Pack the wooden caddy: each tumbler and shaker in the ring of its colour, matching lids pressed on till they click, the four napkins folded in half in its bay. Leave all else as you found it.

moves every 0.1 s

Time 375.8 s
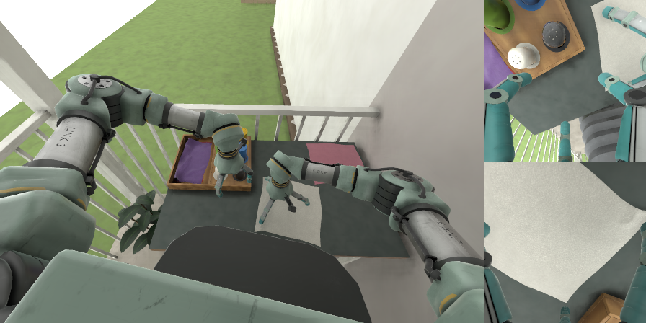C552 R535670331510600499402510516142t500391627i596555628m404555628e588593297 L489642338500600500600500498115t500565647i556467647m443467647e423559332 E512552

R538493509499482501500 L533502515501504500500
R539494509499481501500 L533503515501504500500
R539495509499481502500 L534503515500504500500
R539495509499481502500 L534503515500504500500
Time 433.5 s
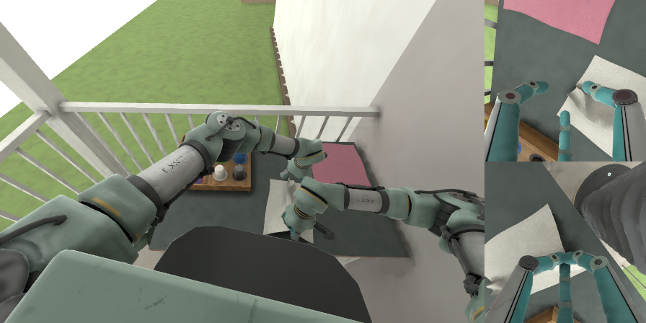C552 R542662301500600498405499470000t500492644i505502643m492504644e608593284 L553660358509594533575515436061t500539647i533481647m467481647e486575323 E512552

L497501502t500506500i506497500m494497500
L497501501
hold
hold
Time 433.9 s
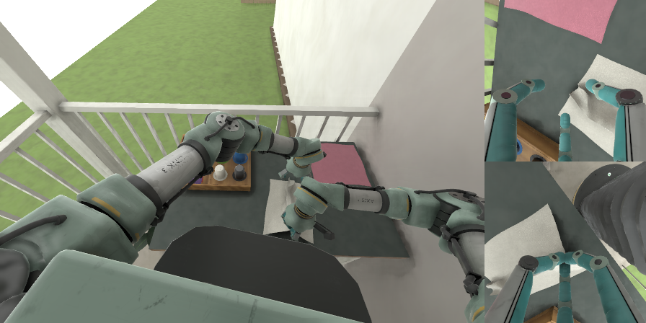C552 R542662301500600498405499470000t500492644i505502643m492504644e608593284 L552661359509594533575515436073t500545647i539478647m461478647e485576324 E512552

hold
hold
L500504499
L501509499
L501513499
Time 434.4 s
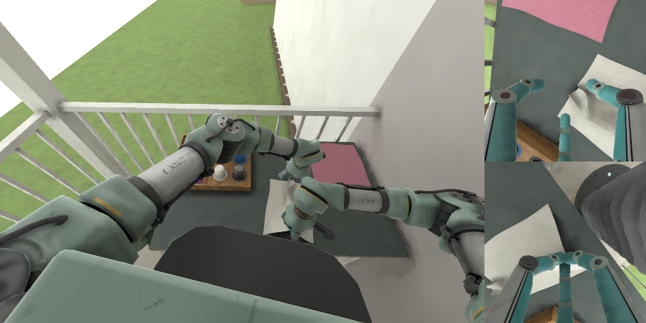C552 R542662301500600498405499470000t500492644i505502643m492504644e608593284 L553662359509594533575515436074t500545647i539478647m461478647e486577323 E512552

R500500499 L500514499
L499515499
L499516499t500499500i499500500m501500500
L499516499t500495499i494503499m506503499
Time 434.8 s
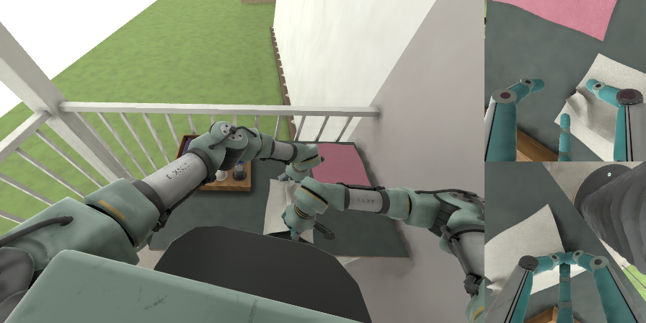C552 R542662301500600498405499470000t500492644i505502643m492504644e608593283 L553668359509594533575515436074t500545647i539478647m461478647e487581321 E512552

L499515498t500497500i497502500m503502500
L500513498t500497499i496502499m504502499
L500511498t500493499i491505498m509505498
L499508498t500498500i498501500m502501500
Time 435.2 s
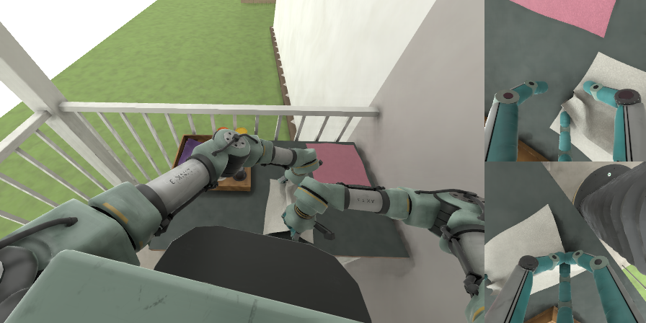C552 R542662301500600498405499470000t500492644i505502643m492504644e608593283 L553672359509594533575515436063t500540646i533480646m466480646e489584319 E512552

L498506498t500495500i493504499m507504499
Lt500501501i501500501m500500501
L499503497t500496499i495503499m505503499
Lt500491498i490506497m510507497
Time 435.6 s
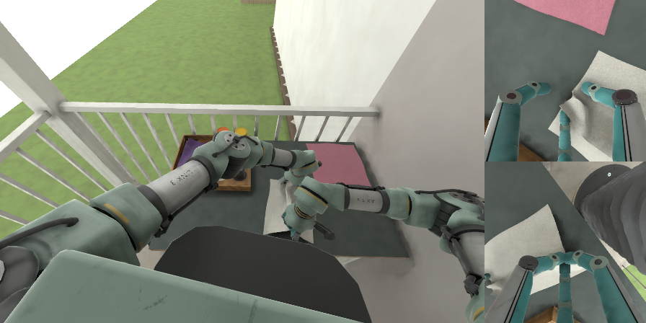C552 R542662301500600498405499470000t500492644i505502643m492504644e609593284 L553673359509594533575515436052t500536646i529483645m472483645e489585318 E512552

L499502497t500486497i484509495m516510495
Lt500488497i486508495
L498501498t500493499i492504499m508504499
Lt500495500i495503500m505503500
